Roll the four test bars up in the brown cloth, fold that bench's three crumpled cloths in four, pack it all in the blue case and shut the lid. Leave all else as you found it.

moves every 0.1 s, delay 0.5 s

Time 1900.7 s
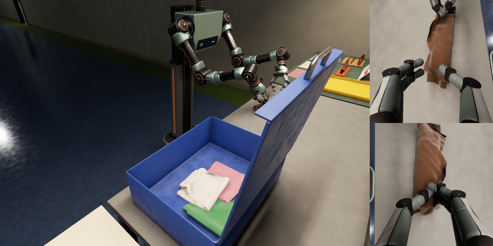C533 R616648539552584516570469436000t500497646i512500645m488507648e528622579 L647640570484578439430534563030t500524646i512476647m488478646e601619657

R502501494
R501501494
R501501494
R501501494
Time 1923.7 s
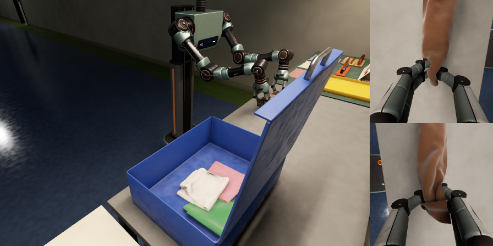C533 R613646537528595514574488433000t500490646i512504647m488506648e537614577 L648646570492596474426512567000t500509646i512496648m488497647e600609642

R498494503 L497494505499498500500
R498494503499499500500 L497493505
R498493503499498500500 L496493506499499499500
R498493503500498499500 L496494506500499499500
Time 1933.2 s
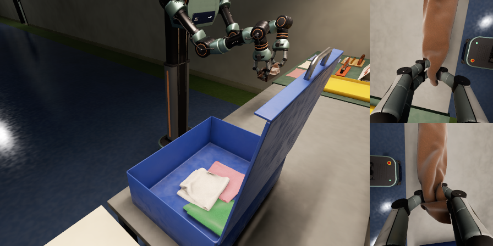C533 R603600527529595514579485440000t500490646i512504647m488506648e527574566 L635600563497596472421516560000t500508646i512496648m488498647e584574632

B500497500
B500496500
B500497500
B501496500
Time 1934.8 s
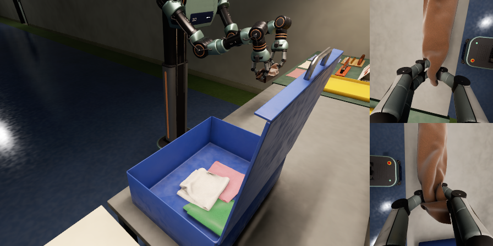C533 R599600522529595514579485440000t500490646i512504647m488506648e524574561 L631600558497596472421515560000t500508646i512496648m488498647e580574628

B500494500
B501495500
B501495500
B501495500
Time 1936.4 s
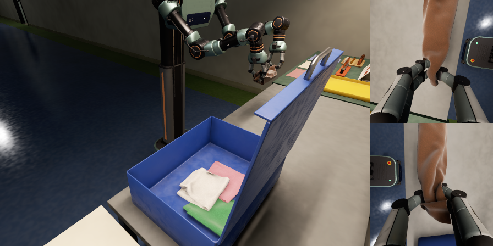C533 R594600516529595514579485440000t500490646i512504647m488506648e519574554 L626600552497596472421516560000t500508646i512496648m488498647e575574621

hold
hold
hold
B500499500
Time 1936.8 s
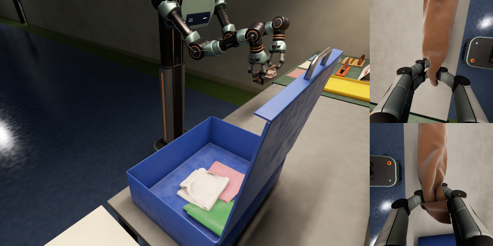C533 R594600515529595514579485440000t500490646i512504647m488506648e518574554 L626600551497596472421516560000t500508646i512496648m488498647e575574621

hold
B500498500
hold
B501498500
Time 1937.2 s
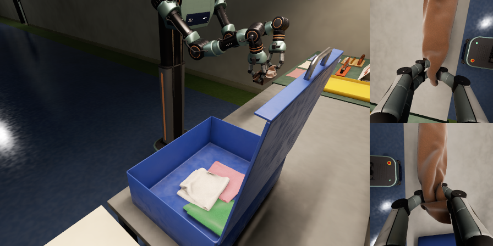C533 R593600515529595514579485440000t500490646i512504647m488506648e518574554 L626600551497596472421515560000t500508646i512496648m488498647e575574620

B501497500
B500496500
B500496500
B500497500
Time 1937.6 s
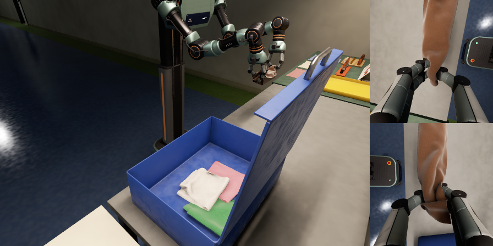C533 R593600515529595514579485440000t500490646i512504647m488506648e518574553 L625600551497596472421516560000t500508646i512496648m488498647e574574620

B500496500
B500496500
B501495500
B501495500
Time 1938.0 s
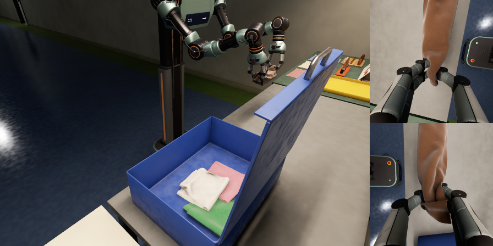C533 R592600513529595514579485440000t500490646i512504647m488506648e517574552 L625600549497596472421515560000t500508646i512496648m488498647e574574619

B500495500
B500495500
B500495500
B501494500
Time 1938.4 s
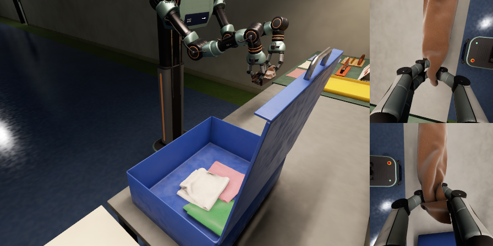C533 R591600512529595514579485440000t500490646i512504647m488506648e516574551 L623600548497596472421516560000t500508646i512496648m488498647e573574617

B501494500
B500494500
B500495500
B500495500
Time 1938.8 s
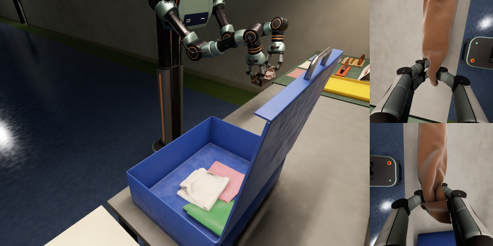C533 R590600510529595514579485440000t500490646i512504647m488506648e515574549 L622600546497596472421516560000t500508646i512496648m488498647e571574616

B501495500
B500494500
B500494500
B500495500
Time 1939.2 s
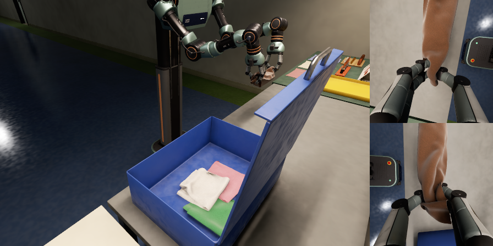C533 R588600508529595514579485440000t500490646i512504647m488506648e513574547 L621601544497596472421515560000t500508646i512496648m488498647e570574614

B501495499
B501495500
B500495500
B500496500
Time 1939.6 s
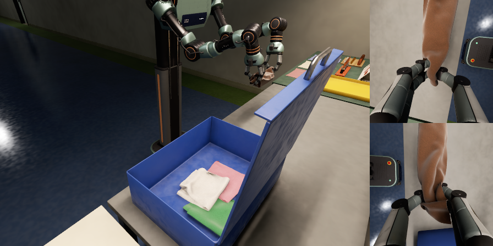C533 R587600507529595514579485440000t500490646i512504647m488506648e512574545 L619600543497596472421515560000t500508646i512496648m488498647e568574612

B500496500
B501497500
B500497500
B500497500
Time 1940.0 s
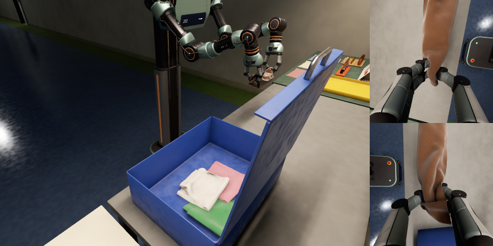C533 R586600505529595514579485440000t500490646i512504647m488506648e510574544 L618600541497596472422515560000t500508646i512496648m488498647e567574610

B500497500
hold
B500498500
hold
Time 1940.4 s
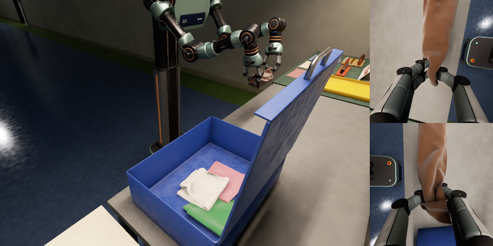C533 R585600504529595514579485440000t500490646i512504647m488506648e510574543 L617600540497596472422516560000t500508646i512496648m488498647e566574609

hold
hold
hold
B500499500
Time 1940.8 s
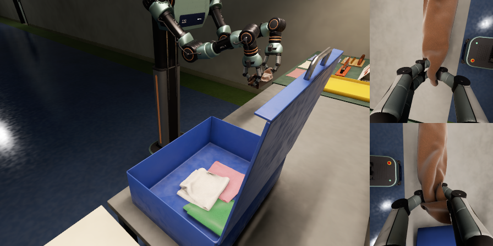C533 R584600503529595514579485440000t500490646i512504647m488506648e509574542 L616600539497596472422516560000t500508646i512496648m488498647e565574608

hold
hold
B501498500
hold
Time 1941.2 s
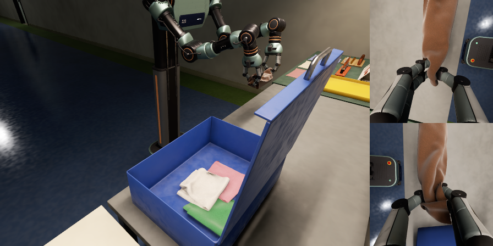C533 R584600503529595514579485440000t500490646i512504647m488506648e509574542 L616600539497596472422516560000t500508646i512496648m488498647e565574608

B500497500
B500497500
B500497500
B500497500
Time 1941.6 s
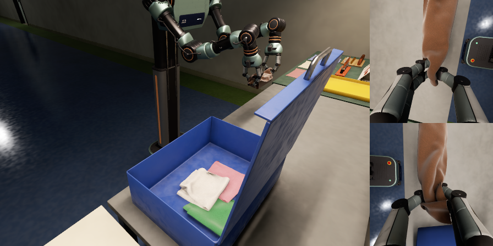C533 R584600503529595514579485440000t500490646i512504647m488506648e508574541 L616600538497596472422516560000t500508646i512496648m488498647e565574608

B500496500
B500495500
B501495500
B501495500
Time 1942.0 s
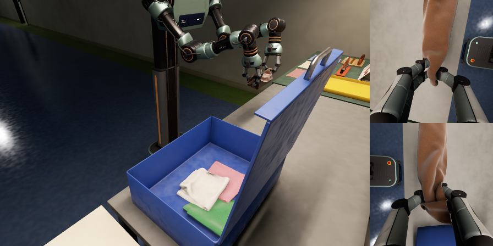C533 R583600502529595514579485440000t500490646i512504647m488506648e508574540 L615600537497596472422516560000t500508646i512496648m488498647e564574607

B500496500
B500495500
B500495500
B501495500
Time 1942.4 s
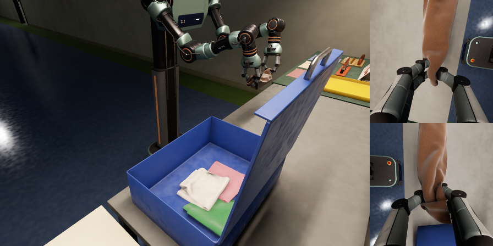C533 R582600500529595514579485440000t500490646i512504647m488506648e507574539 L614600536497596472422516560000t500508646i512496648m488498647e563574605

B500495500
B500494500
B500494500
B501494500
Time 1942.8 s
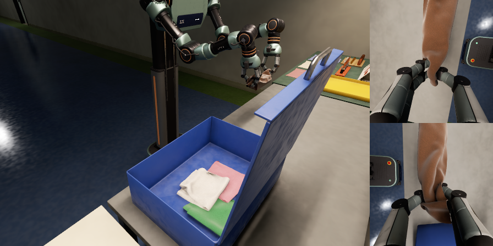C533 R581600499529595514579485440000t500490646i512504647m488506648e505574537 L613600534497596472422516560000t500508646i512496648m488498647e562574604

B501494500
B501494500
B500495500
B500495500
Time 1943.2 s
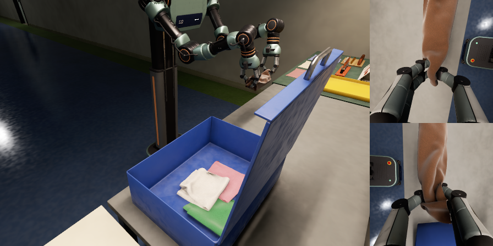C533 R579600497529595514579485440000t500490646i512504647m488506648e504574535 L611600533497596472422515560000t500508646i512496648m488498647e560574602

B500495500
B500495500
B500495500
B501495500
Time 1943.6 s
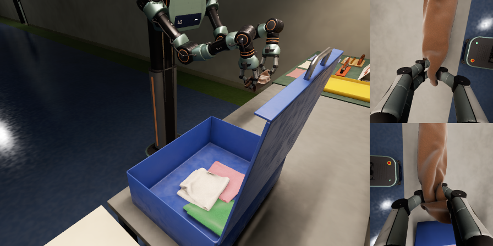C533 R578600495529595514579485440000t500490646i512504647m488506648e503574533 L610600530497596472422515560000t500508646i512496648m488498647e559574600

B501496500
B500496500
B500496500
B500496500
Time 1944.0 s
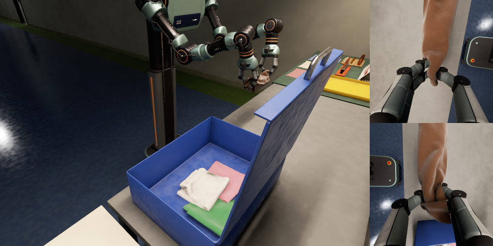C533 R576600493529595514579485440000t500490646i512504647m488506648e501574532 L609600529497596472422516560000t500508646i512496648m488498647e558574598

B500497500
B500497500
hold
B501498500
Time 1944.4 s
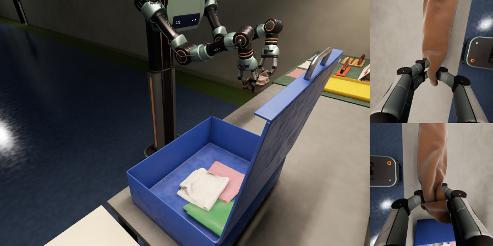C533 R576600492529595514579485440000t500490646i512504647m488506648e500574530 L608600528497596472422515560000t500508646i512496648m488498647e557574597

hold
hold
B500499500
hold
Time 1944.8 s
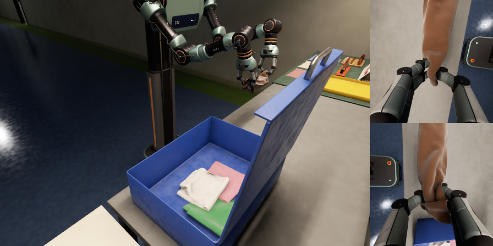C533 R575600491529595514579485440000t500490646i512504647m488506648e499574530 L607600527497596472422516560000t500508646i512496648m488498647e556574596

hold
hold
hold
B500499500
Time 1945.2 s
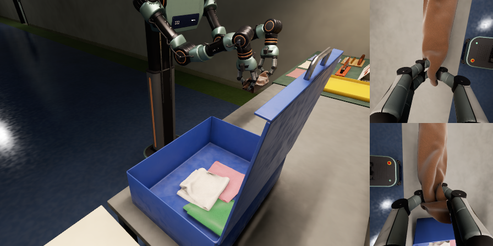C533 R575600490529595514579485440000t500490646i512504647m488506648e499574529 L607600526497596472422515560000t500508646i512496648m488498647e556574595

B500498500
B500497500
B500497500
B500497500
B500497500
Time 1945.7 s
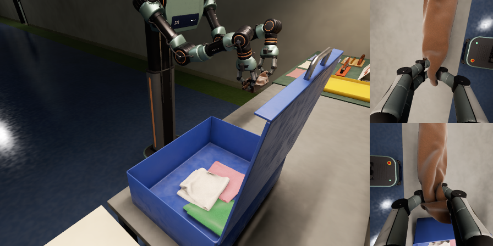C533 R574600490529595514579485440000t500490646i512504647m488506648e499574529 L607600526497596472422516560000t500508646i512496648m488498647e556574595

B500497500
B500496500
B500496500
B501495500
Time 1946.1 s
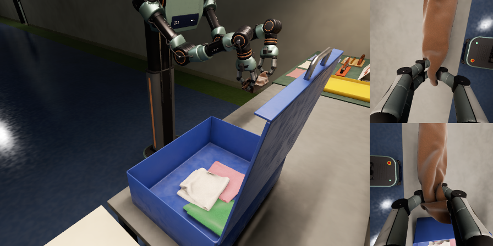C533 R574600489529595514579485440000t500490646i512504647m488506648e498574528 L606600525497596472422516560000t500508646i512496648m488498647e555574594

B501495500
B500495500
B500495500
B500495500
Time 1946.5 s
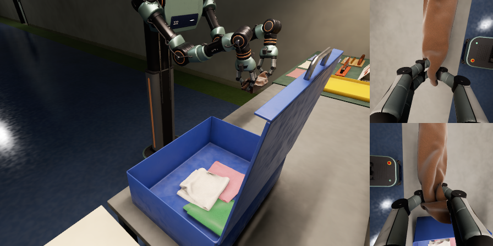C533 R573600488529595514579485440000t500490646i512504647m488506648e497574527 L605600524497596472422516560000t500508646i512496648m488498647e554574593

B501495500
B501495500
B501494500
B500494500
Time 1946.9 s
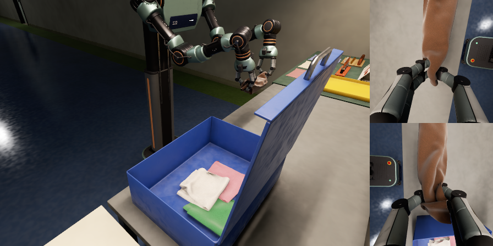C533 R572600486529595514579485440000t500490646i512504647m488506648e496574525 L604601522497596472422515560000t500508646i512496648m488498647e553574592

B500494500
B500494499
B500495500
B500495500
